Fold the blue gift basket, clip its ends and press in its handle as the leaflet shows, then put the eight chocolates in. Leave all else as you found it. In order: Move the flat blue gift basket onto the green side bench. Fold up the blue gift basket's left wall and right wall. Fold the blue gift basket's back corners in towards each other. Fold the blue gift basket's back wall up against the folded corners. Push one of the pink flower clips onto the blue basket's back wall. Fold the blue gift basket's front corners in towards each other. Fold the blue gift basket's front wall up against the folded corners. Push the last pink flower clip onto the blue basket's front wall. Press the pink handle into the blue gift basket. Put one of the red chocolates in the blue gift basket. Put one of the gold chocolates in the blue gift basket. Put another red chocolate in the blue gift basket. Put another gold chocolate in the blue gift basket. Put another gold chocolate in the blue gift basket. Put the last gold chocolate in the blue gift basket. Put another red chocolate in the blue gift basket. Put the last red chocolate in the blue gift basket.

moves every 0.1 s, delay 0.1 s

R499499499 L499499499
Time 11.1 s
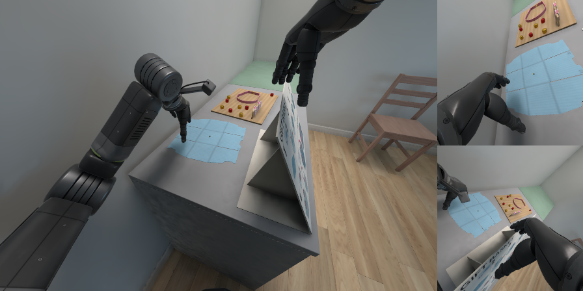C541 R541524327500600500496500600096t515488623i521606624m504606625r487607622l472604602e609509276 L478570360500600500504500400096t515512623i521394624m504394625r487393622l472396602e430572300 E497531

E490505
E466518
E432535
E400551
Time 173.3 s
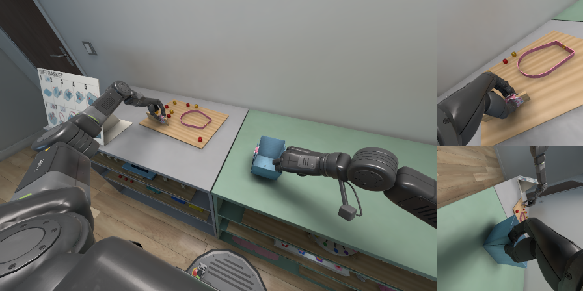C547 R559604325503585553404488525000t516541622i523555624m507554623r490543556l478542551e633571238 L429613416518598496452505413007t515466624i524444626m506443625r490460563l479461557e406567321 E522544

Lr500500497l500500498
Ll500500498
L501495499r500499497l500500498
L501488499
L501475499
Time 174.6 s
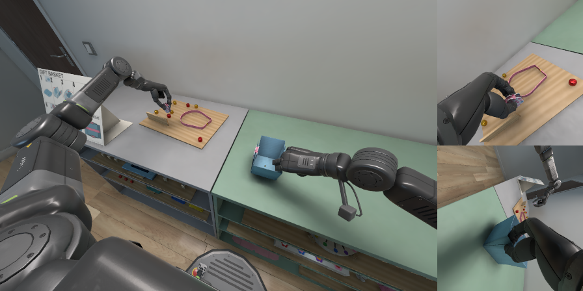C547 R560604325503585553404488525000t516541622i523555624m507554623r490543556l478542551e633571238 L446591406516599493435505425007t515466624i524444625m507443625r490458556l478458551e403559320 E522544

L550491472500515500500
L551492472500515500500
L551492471500514500500e508500506
L551493471500514500500e511498509
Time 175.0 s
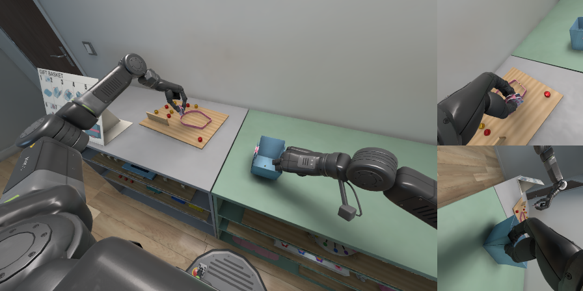C547 R559604325503585553404488525000t516541622i523555624m507554623r490543556l478542551e633571238 L466587395513599490420505440007t515466624i524444625m507443625r490458556l478458551e404560321 E522544

L550494471500514500500
L551495472500515499500
L550495472500515499500
L550496471500515500500
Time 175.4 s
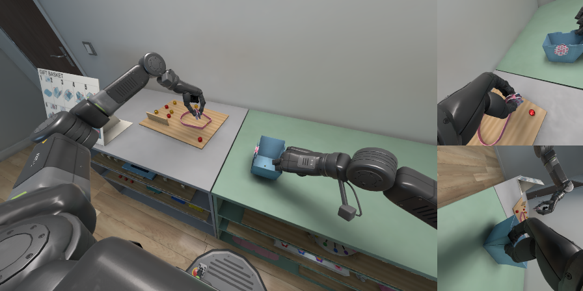C547 R559604325503585553404488525000t516541622i523555624m507554623r490543556l478542551e633571238 L483585385511599488411505454007t515466624i524444625m507443625r490458556l478458551e409561325 E522544

L550496471500514500500
L551497471501514500500
L551498471501515500500e530500514
L550498472500515500500e533498514
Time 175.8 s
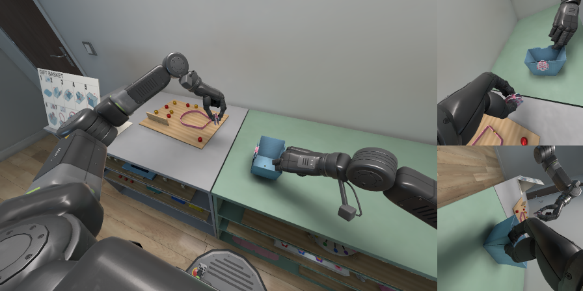C547 R559604325503585553404488525000t516541622i523555624m507554623r490543556l478542551e633571238 L506584372509599486403505476007t515466624i524444625m507443625r490458556l478458551e420562330 E522544

L550498472500514500500
L550499471500514500500
L549500471500514499500
L549501471500515499500
